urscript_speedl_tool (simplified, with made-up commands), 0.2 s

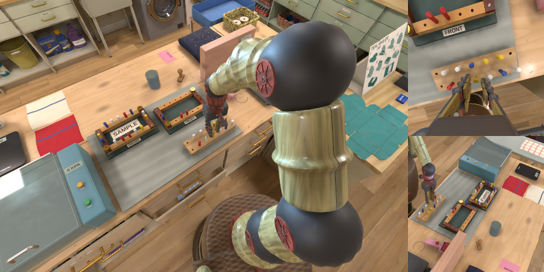R 45 746 470, 0 100 0, 92 0 39, 26. Camera 841, 0 86 51, 100 0 0

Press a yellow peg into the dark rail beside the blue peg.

speedl(in_tool([-0.003, 0.003, 0.069, 0.00, 0.00, 0.00]), a=5)
rq_move(255)
